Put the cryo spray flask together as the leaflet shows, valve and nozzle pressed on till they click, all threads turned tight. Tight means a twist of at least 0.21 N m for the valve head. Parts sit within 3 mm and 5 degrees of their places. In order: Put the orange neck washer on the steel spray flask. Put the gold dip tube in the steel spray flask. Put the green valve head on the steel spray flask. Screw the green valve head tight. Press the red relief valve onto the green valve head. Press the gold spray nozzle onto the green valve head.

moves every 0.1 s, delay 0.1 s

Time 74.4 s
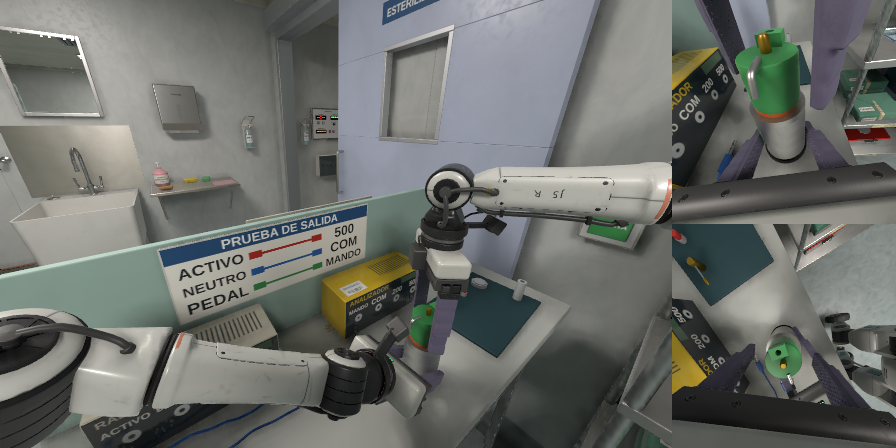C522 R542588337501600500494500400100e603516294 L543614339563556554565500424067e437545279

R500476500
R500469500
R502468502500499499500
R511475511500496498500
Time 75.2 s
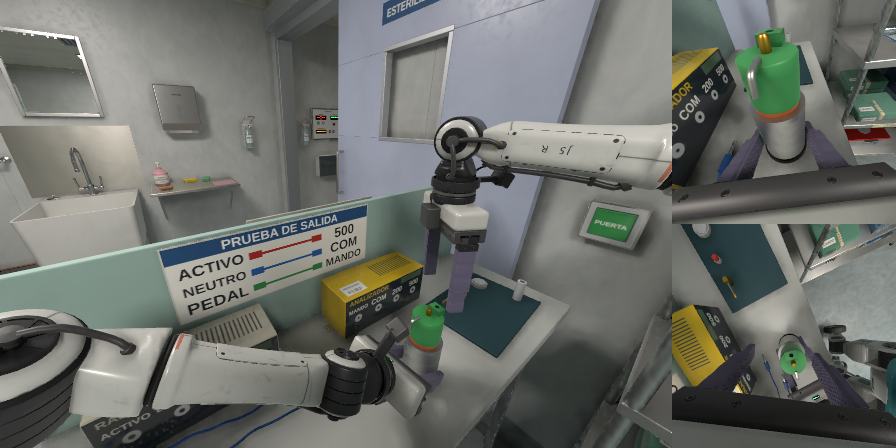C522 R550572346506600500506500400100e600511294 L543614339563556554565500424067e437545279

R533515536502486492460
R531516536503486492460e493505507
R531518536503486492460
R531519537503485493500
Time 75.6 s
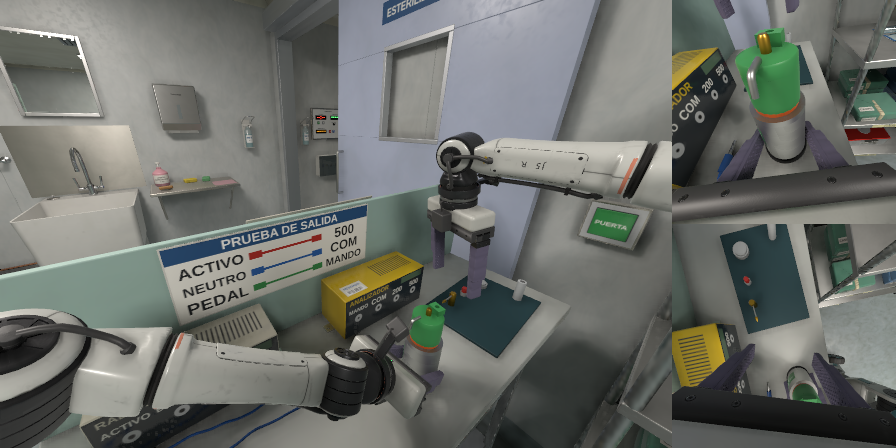C523 R564578362517598505528500404100e597514298 L543614339563556554565500424067e437545279

R530520537504485493460
R529521537505486493460e499518508
R529522536505486493500
R529523536505485494500
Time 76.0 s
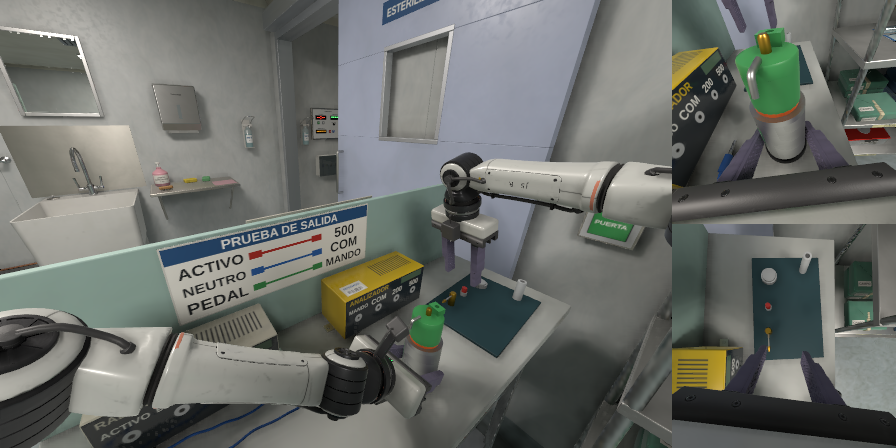C522 R578587378525596514548500412056e595521302 L543614339563556554565500424067e437545279

R527522537505485494500
R526523536506486494500
R525522534506487495500
R521518528505489496500
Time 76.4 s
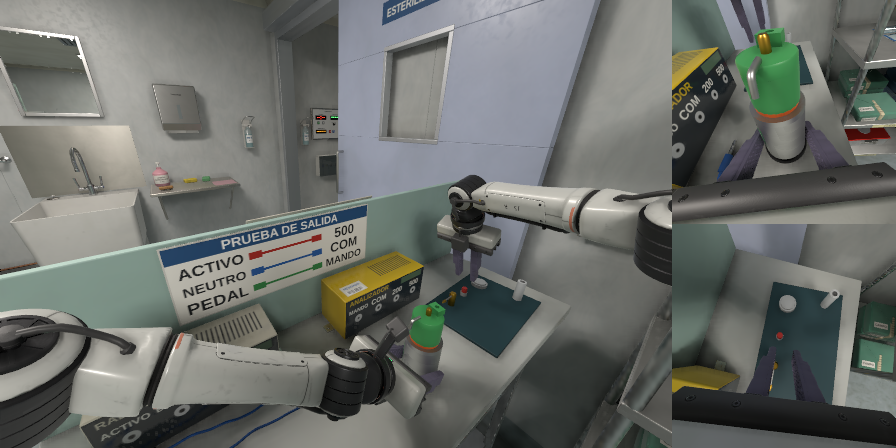C523 R590597394529592525566500425028e593528305 L543614339563556554565500424067e437545279

R514514521504491497500
R507508512503495498500
hold
hold
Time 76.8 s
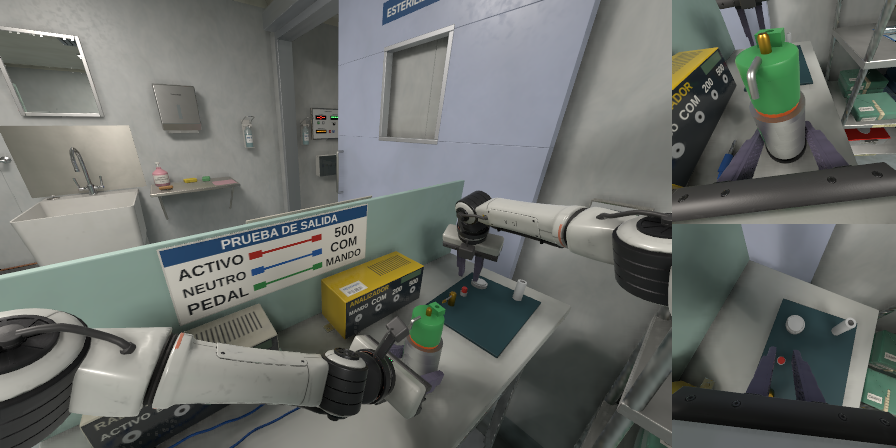C523 R597603403530589534575500434028e591533307 L543614339563556554565500424067e437545279

hold
hold
hold
R499501501
hold
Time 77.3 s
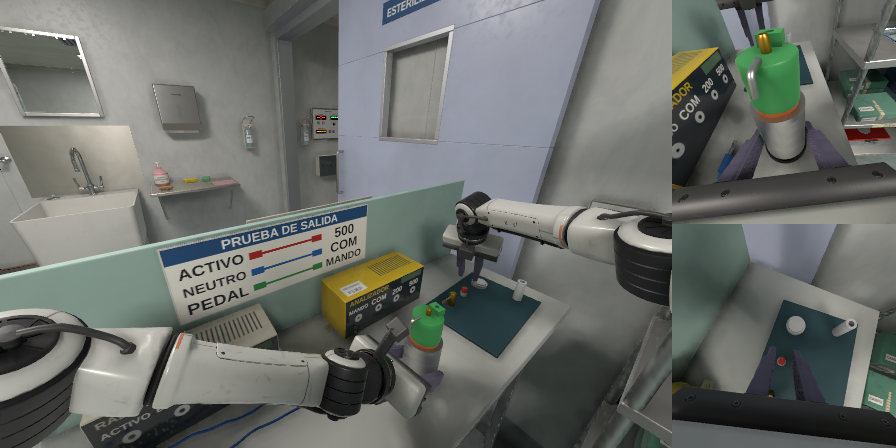C522 R597603403530589534575500434028e592533307 L543614339563556554565500424067e437545279

hold
hold
R500512499
R500523499
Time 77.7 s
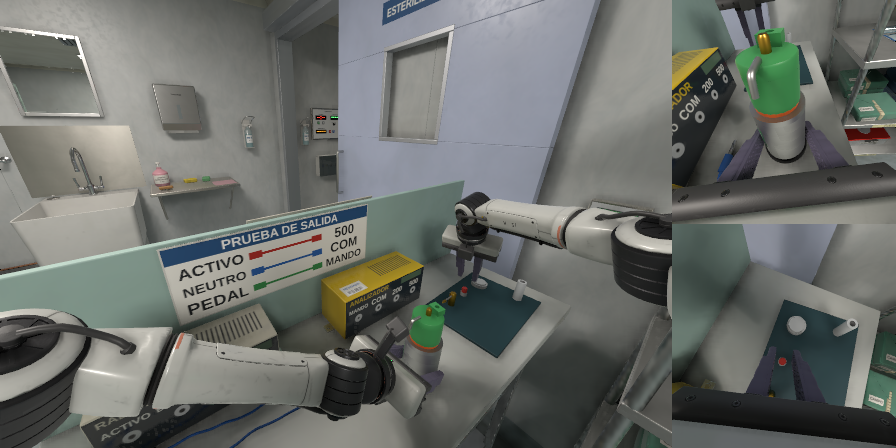C522 R596604403530589534575500434028e591534307 L543614339563556554565500424067e437545279

R501525499
R500520499
R500511499
R500503500
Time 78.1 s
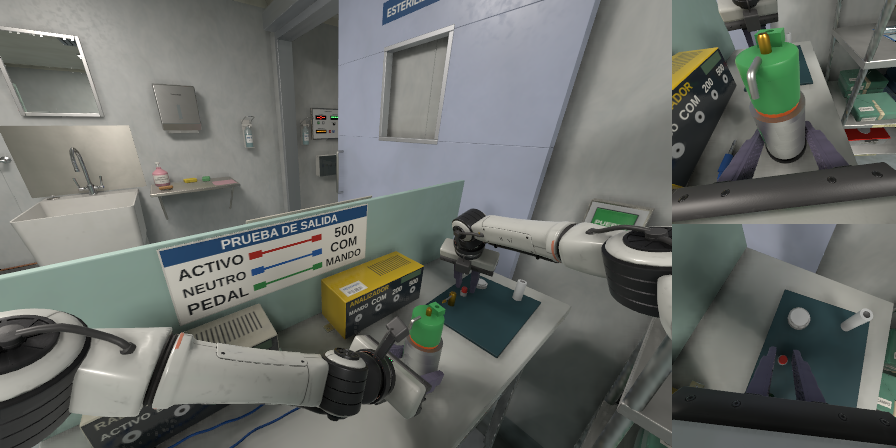C523 R596614403530589534575500434028e591538308 L543614339563556554565500424067e437545279

hold
R500500500500499500480
hold
R500500500500500500500
hold
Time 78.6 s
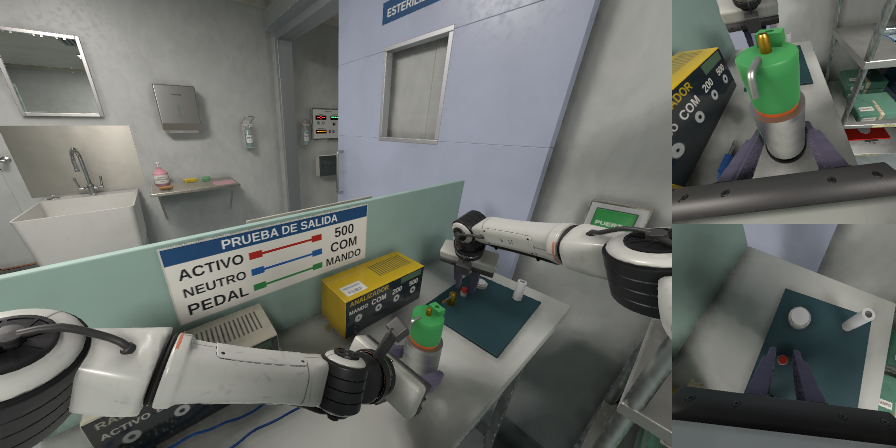C522 R597614403530589535576500435026e591538307 L543614339563556554565500424067e437545279

hold
hold
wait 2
R500486500
R498472498
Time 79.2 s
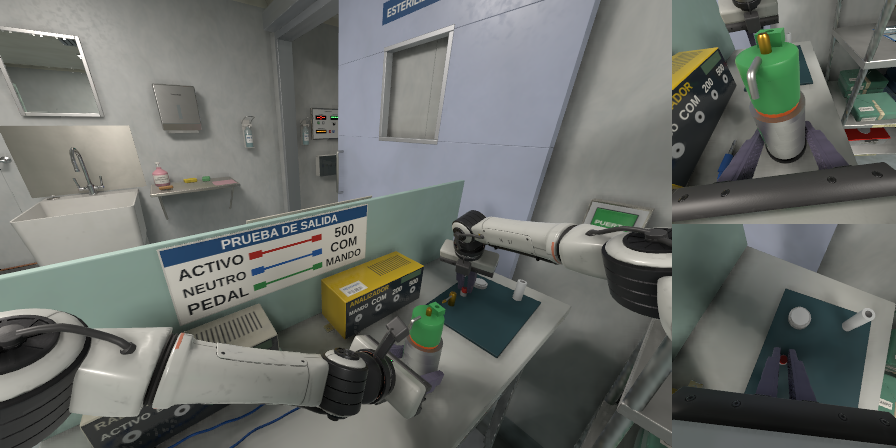C522 R597614403530589534576500435013e591538307 L543614339563556554565500424067e437545279

R492467489500502500500
R485468480500504500500
R478469472499506500500
R474471466499507500500
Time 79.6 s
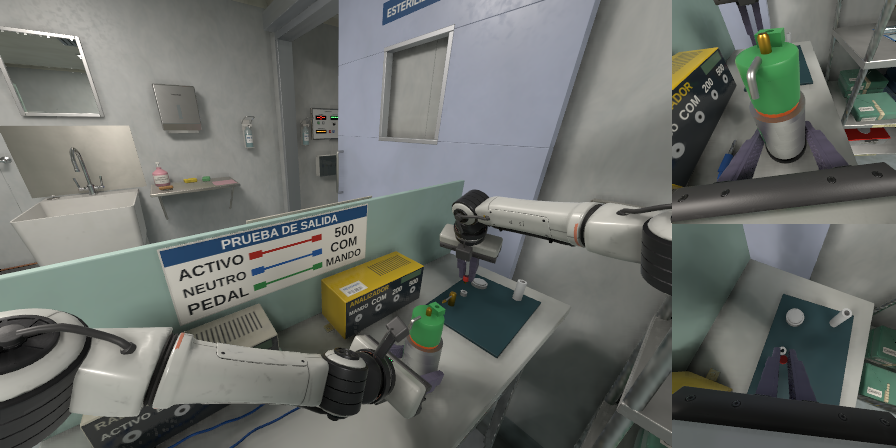C522 R592599397531589534573501432013e595531304 L543614339563556554565500424067e437545279

R472472464499507500500
R472472464499507500500
R471473464499507500500
R471474463499507500500
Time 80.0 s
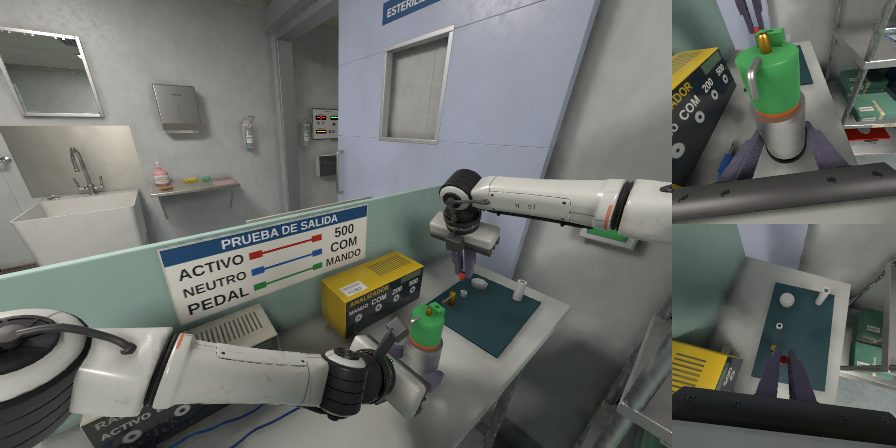C522 R579586381535589531566500425013e600522300 L543614339563556554565500424067e437545279

R470474463499507501500
R469475463499507501500
R469477462499507500500
R468480462499507500500e486481499
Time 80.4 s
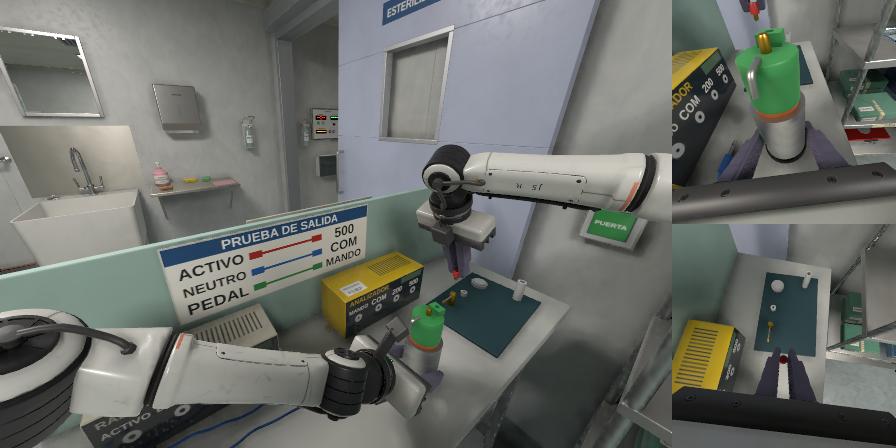C522 R566575364537589527558501418013e599516297 L543614339563556554565500424067e437545279

R466483461499507500500
R465487461499507500500
R467494463499507500500
R471501467499506501500
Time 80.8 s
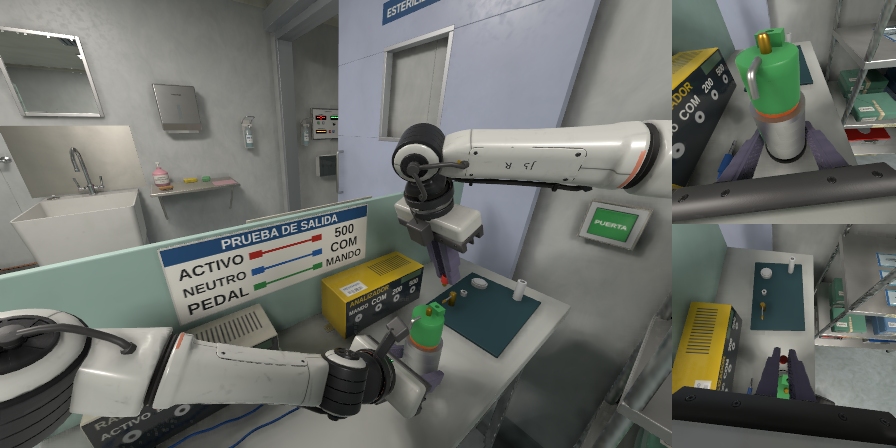C522 R554568349540589524550501413013e593509297 L543614339563556554565500424067e437545279

R480509478499504501500
R490514489
R496510496
hold
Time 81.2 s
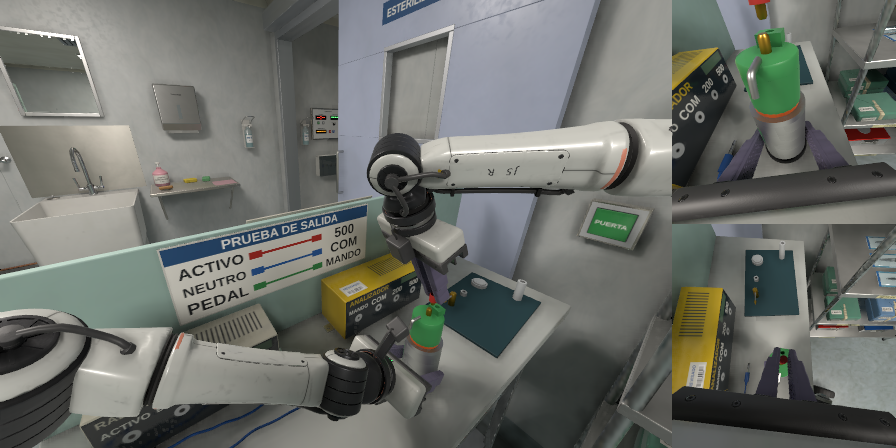C523 R545572338541589521545500411013e588507299 L543614339563556554565500424067e437545279

hold
hold
R503500503
R507501505
R508501505
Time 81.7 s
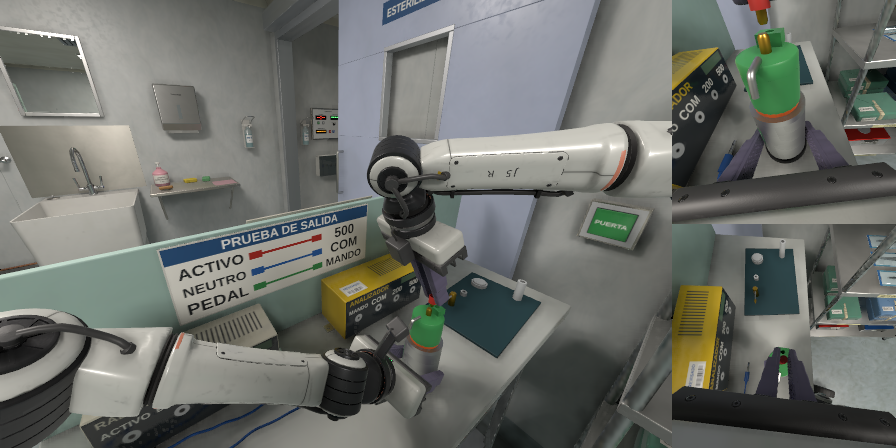C522 R545572339541589521545500411013e588508299 L543614339563556554565500424067e437545279

R507501504
R505502502
R502505501
R500506500
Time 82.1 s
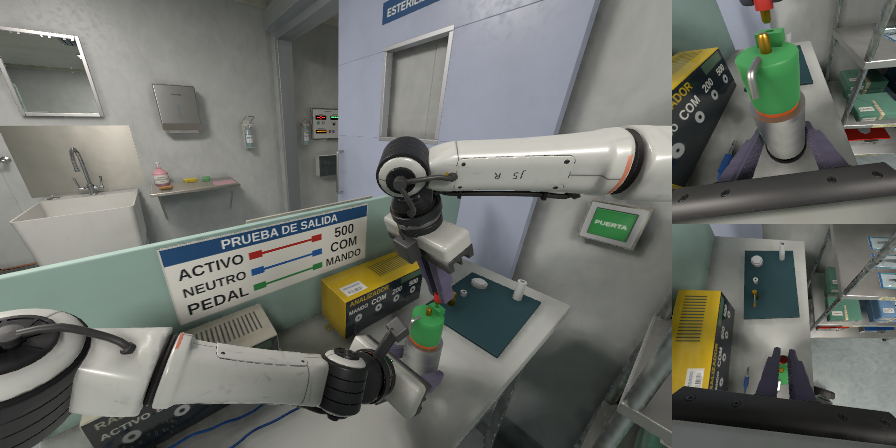C523 R548572341540589520545500411013e590509298 L543614339563556554565500424067e437545279

R499506500
R500506500
R500507500
R500507500
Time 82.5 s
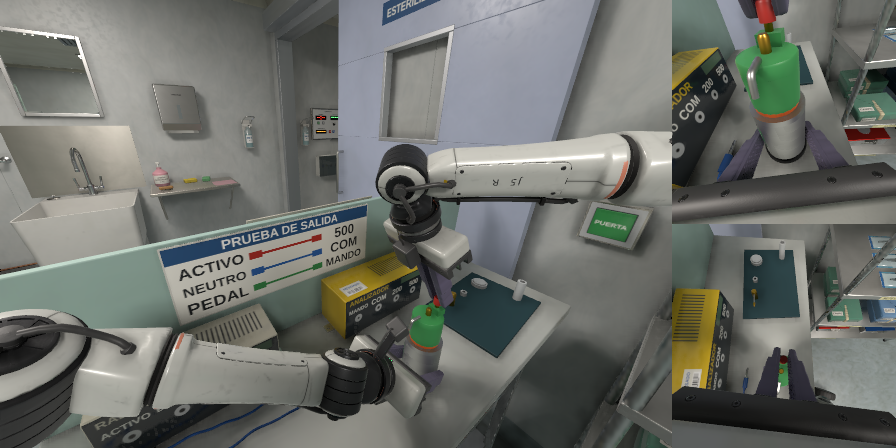C522 R548574341541589521545500411013e590510299 L543614339563556554565499424067e437545279

hold
hold
R500504501
R500501501499500500512
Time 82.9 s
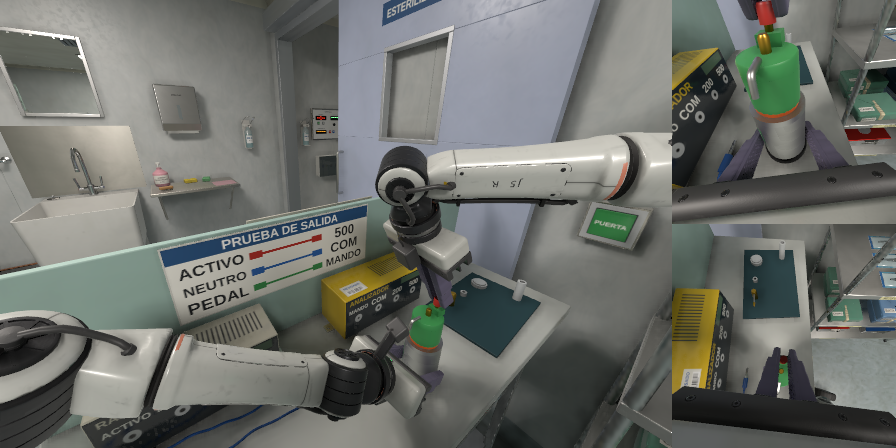C522 R548575341541589521545501411013e590510299 L543614339563556554565500424067e437545279

hold
hold
R500501500500500501500
hold
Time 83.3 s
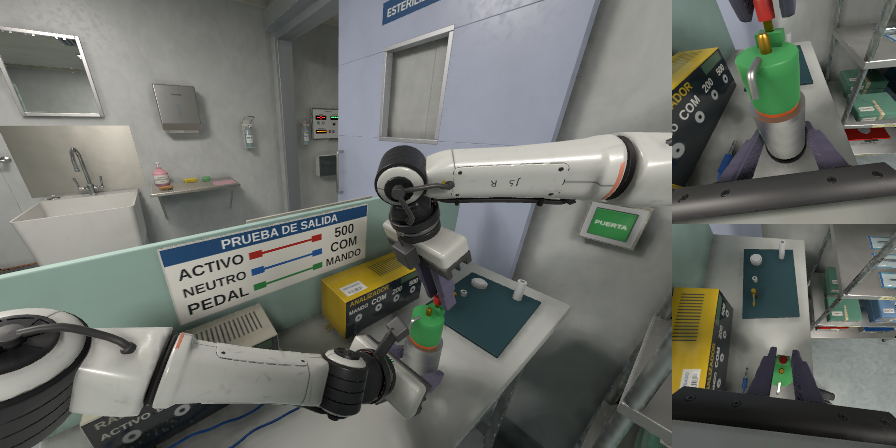C522 R548575341541589520545500411025e590510299 L543614339563556554565500424067e437545279

hold
R499499500500500501500
R499497500497500506500
R498494499494500511500
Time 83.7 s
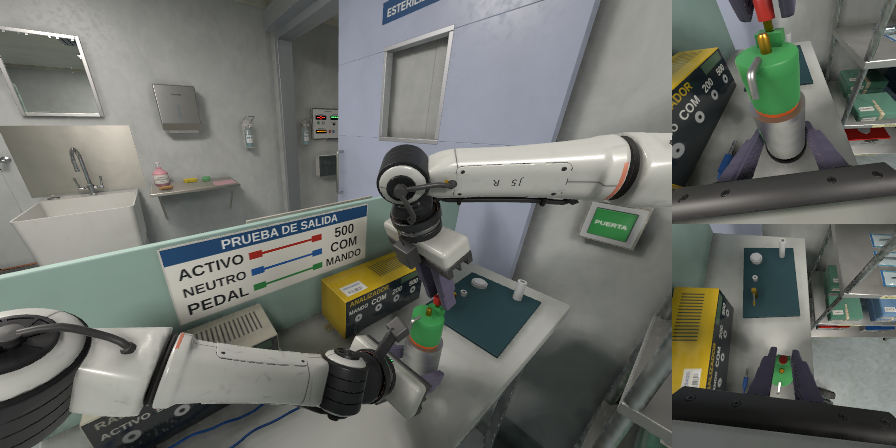C523 R548575341539590520545500411025e590510299 L543614339563556554565500424067e437545279

R498493499494500513500e517503492
R498493499494500514500
R498494499493500514500
R498496499493500513481
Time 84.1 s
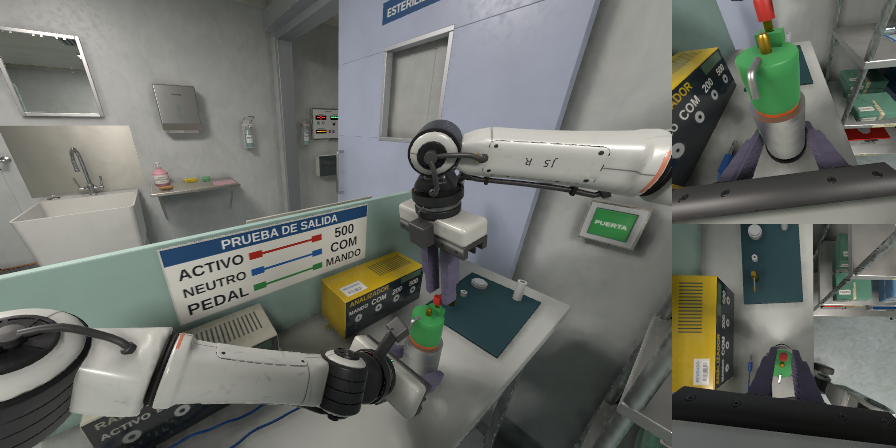C522 R547572340520598510545500411025e597512296 L543614339563556554565500424067e437545279

R498499499493500513500
R498501499494500513500
R499500499497500508500
R500500500
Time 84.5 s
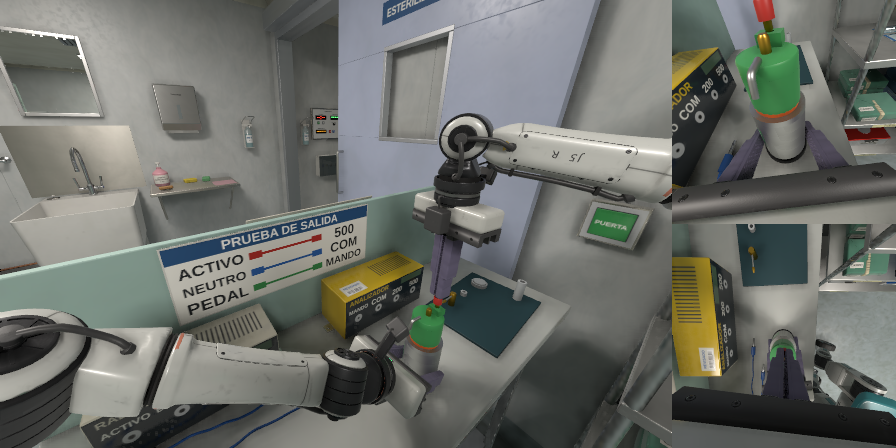C523 R546571340500600500545500410003e603516294 L543614339563556554565500424067e437545279

hold
R500500500500500500495
hold
R500501500
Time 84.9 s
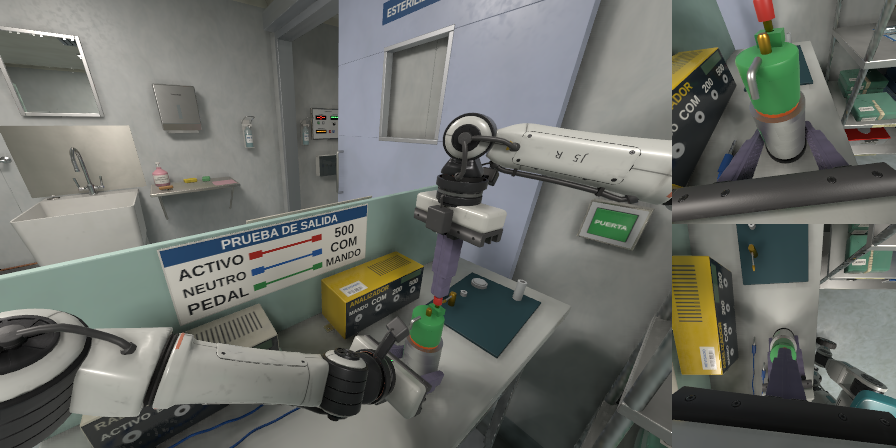C522 R546571340500600500545500411000e604517294 L543614339563556554565500424067e437545279

R500504500
R500508499
R500510499
R500510500
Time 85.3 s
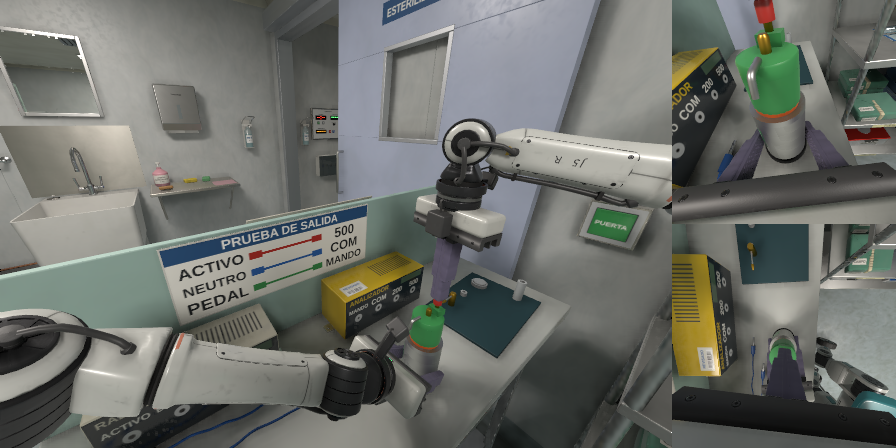C522 R546573340500600500545500411000e605518294 L543614339563556554565500424067e437545279

R500513501
R500516501499500500500
R500519501
R500520501
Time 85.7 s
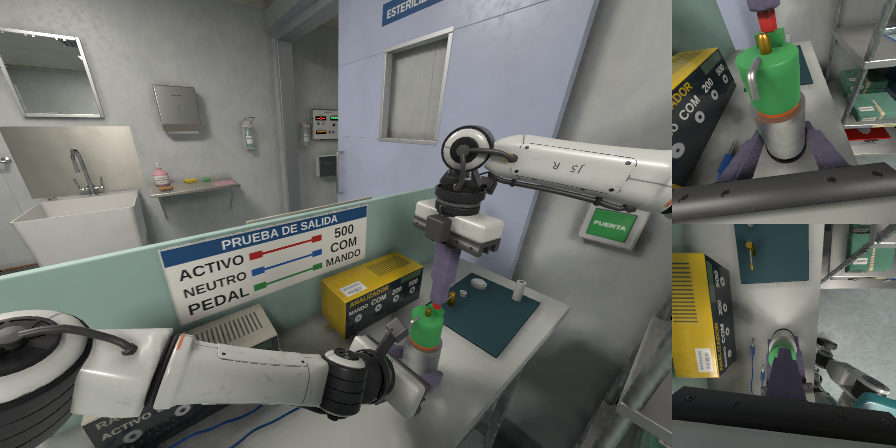C522 R546575340500600500545500411000e605519294 L543615339563556554565500424067e437545280

R499519501
hold
hold
R499508501
R500496502
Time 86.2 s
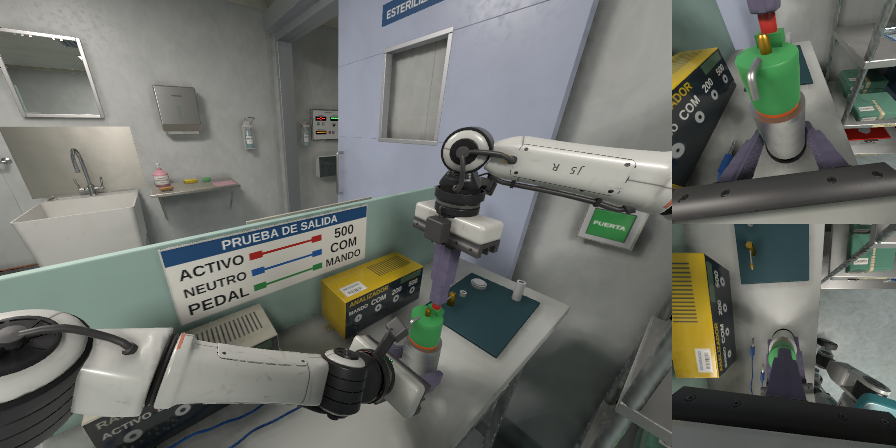C522 R546575340500600501545501411000e605519295 L543615339563556554565500424067e437545280

R500484503500500500500e496491499
R503477505501500499500
R512487517502498496500
R521502531504497494500
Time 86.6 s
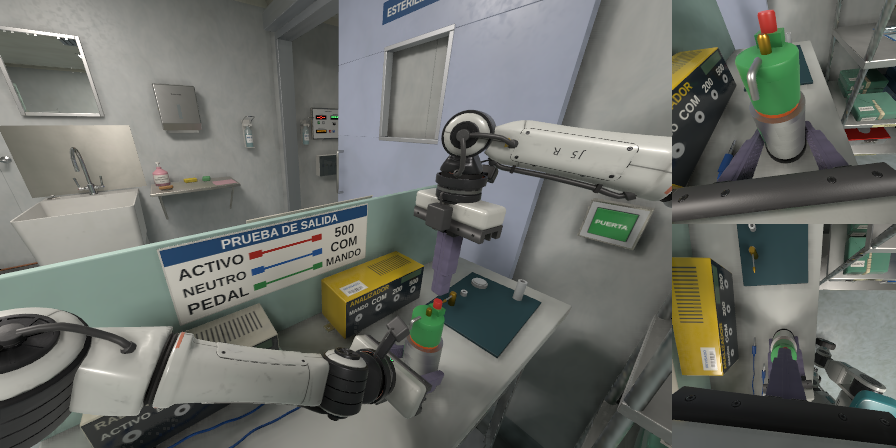C523 R546570340501600500545500411000e603516294 L543614339563556554565500424067e437545279

R526514536504496492500
R526520536505496492532
R525524535505496492500
R525526535505496491500
